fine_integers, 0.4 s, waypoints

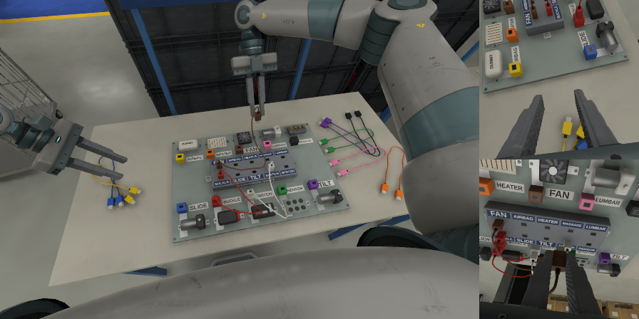R 575 -159 194, -55 -1 -83, 0 -100 1, 19. L 471 279 152, -6 -58 -81, -100 10 1, 45. Base. Head -11 57. Camera 124 -12 644, 53 -10 -84, -19 -98 0
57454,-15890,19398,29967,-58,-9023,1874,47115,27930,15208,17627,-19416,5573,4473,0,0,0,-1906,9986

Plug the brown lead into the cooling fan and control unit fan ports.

57568,-9658,11113,29971,-58,-9003,0,47022,30515,8274,13226,-19742,5892,4473,2,9,4,-1903,9985
